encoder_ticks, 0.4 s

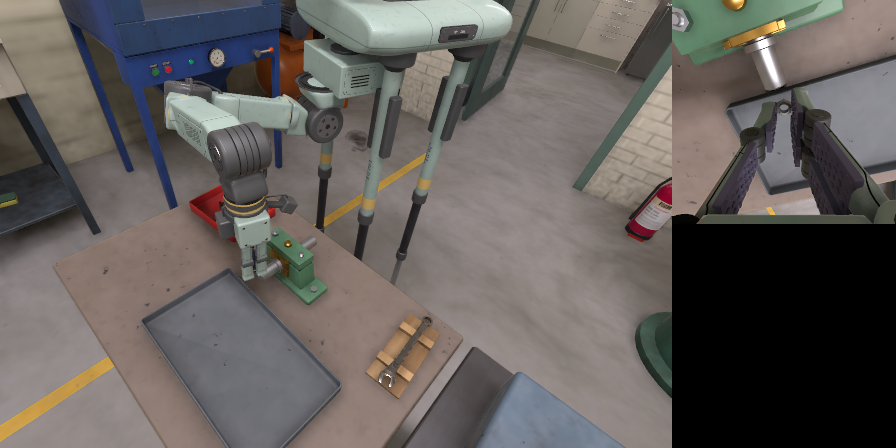R joints 0 106 -76 92 -74 103 -82, 571 387 103, 1 0 -100, 4 100 0, 12. Torso joints 613. Base. Camera 688 808 620, -42 -60 -69, -86 50 8
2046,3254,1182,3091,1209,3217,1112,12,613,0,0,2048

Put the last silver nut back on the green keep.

2018,3263,1230,3125,1234,3250,740,8,612,0,0,2048
